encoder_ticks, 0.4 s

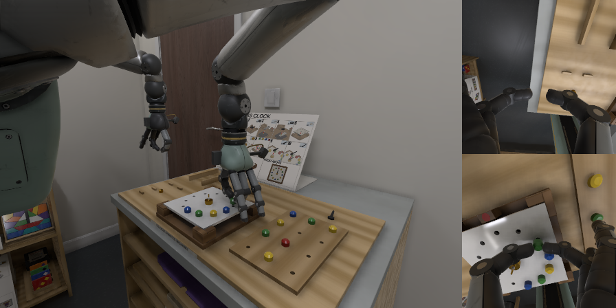R joints 112 24 -115 113 -68 13 -78, 463 -92 66, -1 -1 -100, -25 -97 1, 11, tips 0 -16 129, 23 83 143, 0 12 131, -23 82 143. L joints 133 51 -135 113 -71 20 -121, 485 324 126, 0 -1 -100, 7 -100 1, 18, tips 0 19 129, 23 -103 129, 0 -17 130, -23 -102 129. Torso joints 706. Base. Camera 93 -452 303, 69 69 -22, 71 -71 0
3326,2316,740,3338,1275,2195,1165,11,0,-16,129,23,83,143,0,12,131,-23,82,143,3564,2628,512,3332,1235,2279,666,18,0,19,129,23,-103,129,0,-17,130,-23,-102,129,706,0,0,2048

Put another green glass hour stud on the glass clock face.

3323,2318,738,3339,1277,2191,1163,0,0,-12,127,23,82,143,0,7,129,-23,81,143,3564,2628,512,3331,1235,2279,666,18,0,19,129,23,-103,129,0,-16,130,-23,-103,129,706,0,0,2048
